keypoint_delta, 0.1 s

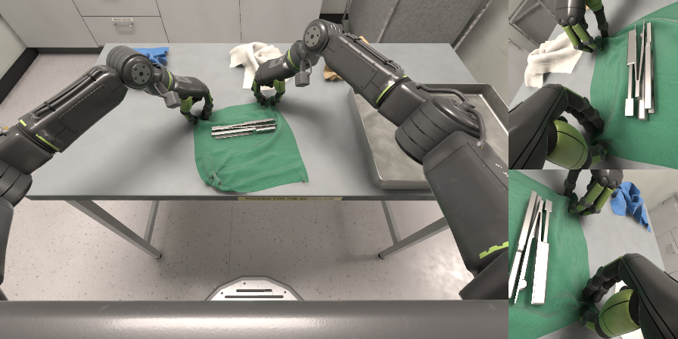R 40 489 535, 0 100 6, -96 -2 28, 16, tips 15 31 125, 24 61 126, 6 62 125, -10 40 66, -22 39 59. L -146 490 473, 1 100 0, -73 1 -68, 19, tips 14 -28 124, 24 -61 126, 6 -62 125, -10 -40 66, -21 -40 59. Base. Head 0 58. Camera 1325, 0 85 53, 100 0 0

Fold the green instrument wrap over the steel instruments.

R497501499489500503509501497t500506500i500494500m500495500r500500500l500500500 L502501501506500506494501494t501496500i500507500m500505500l500500500 B500500500
